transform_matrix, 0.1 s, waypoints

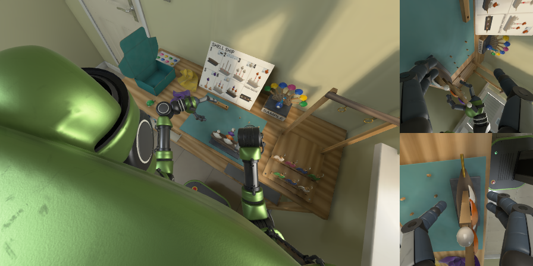R 438 6 899, 0 0 -100, -100 -1 0, 74, tips 0 -46 145, 12 45 147, -12 45 147. L 493 245 961, 56 -60 -57, 59 -20 78, 104, tips 0 61 146, 12 -60 147, -12 -60 146. Base. Camera 84 35 1605, 37 24 -90, 55 -84 0
right matrix: 0.011 -1.000 -0.003 0.438 -1.000 -0.011 0.004 0.006 -0.004 0.003 -1.000 0.899; gripper: 0.074; thumb: 0.000 -0.046 0.145; index: 0.012 0.045 0.147; middle: -0.012 0.045 0.147
left matrix: 0.582 0.589 0.561 0.493 0.776 -0.196 -0.599 0.245 -0.243 0.784 -0.571 0.961; gripper: 0.104; thumb: 0.000 0.061 0.146; index: 0.012 -0.060 0.147; middle: -0.012 -0.060 0.146
base: 0.000 0.000 0.000

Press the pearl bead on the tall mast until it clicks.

right matrix: 0.009 -1.000 0.004 0.438 -1.000 -0.009 -0.001 0.006 0.001 -0.004 -1.000 0.900; gripper: 0.075; thumb: 0.000 -0.047 0.145
left matrix: 0.580 0.594 0.557 0.493 0.778 -0.204 -0.593 0.246 -0.239 0.778 -0.581 0.960; gripper: 0.105; thumb: 0.000 0.062 0.146; middle: -0.012 -0.061 0.147
